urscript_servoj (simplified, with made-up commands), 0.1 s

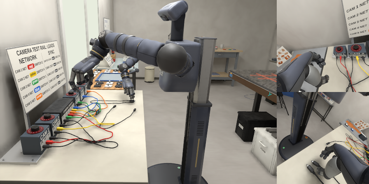R joints 93 75 -122 122 -64 55 102, 309 -246 50, -7 -2 -100, -30 95 0, 34, tips 15 22 124, 24 71 125, 6 71 125, -10 41 66, -21 39 59. L joints 130 72 -113 120 -109 87 -98, 495 361 301, 5 -6 -100, -82 -58 0, 33, tips 15 -22 124, 23 -71 125, 6 -71 125, -10 -40 66, -22 -39 59. Torso joints 680. Base. Camera 280 1162 544, -2 -95 -31, -100 1 1
right: servoj([1.6315, 1.3071, -2.1240, 2.1260, -1.1099, 0.9576, 1.7840])
right: rq_move(166)
right: set_thumb([0.015, 0.022, 0.124])
right: set_index([0.024, 0.071, 0.125])
right: set_middle([0.006, 0.071, 0.125])
right: set_ring([-0.010, 0.041, 0.066])
right: set_little([-0.021, 0.039, 0.059])
left: servoj([2.2653, 1.2595, -1.9789, 2.0925, -1.8992, 1.5217, -1.7159])
left: rq_move(166)
left: set_thumb([0.015, -0.022, 0.124])
left: set_index([0.023, -0.071, 0.125])
left: set_middle([0.006, -0.071, 0.125])
left: set_ring([-0.010, -0.040, 0.066])
left: set_little([-0.022, -0.039, 0.059])
set_torso([0.680])
set_base([0.000, 0.000, 0.0000])

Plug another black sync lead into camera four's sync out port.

right: servoj([1.6318, 1.2970, -2.1489, 2.1174, -1.1117, 0.9345, 1.7663])
right: set_thumb([0.014, 0.023, 0.124])
right: set_ring([-0.010, 0.041, 0.065])
right: set_little([-0.022, 0.040, 0.059])
left: servoj([2.2663, 1.2596, -1.9785, 2.0931, -1.8987, 1.5227, -1.7160])
left: set_thumb([0.015, -0.022, 0.125])
left: set_index([0.024, -0.070, 0.125])
left: set_little([-0.021, -0.040, 0.058])
set_base([0.000, 0.000, -0.0002])
